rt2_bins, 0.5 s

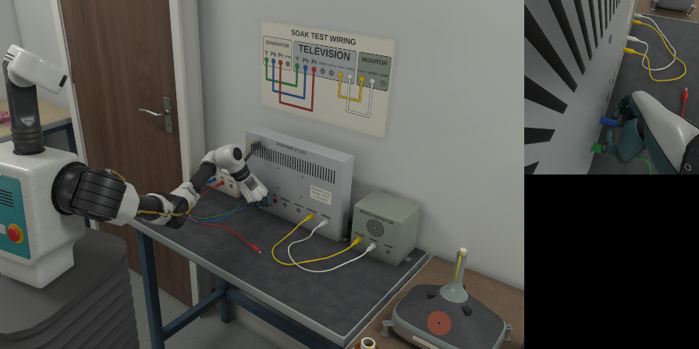R 696 -270 833, 54 14 -83, -30 -89 -34, 12, tips 17 28 106, 17 66 108, 6 44 68, -10 41 60, -22 41 54. Base. Camera -699 -936 1703, 81 38 -44, 43 -90 0

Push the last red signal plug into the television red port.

0 112 126 146 128 128 128 229 128 128 128 128 127 128 128 127 130 128 128 130 129 127 130 128 128 128
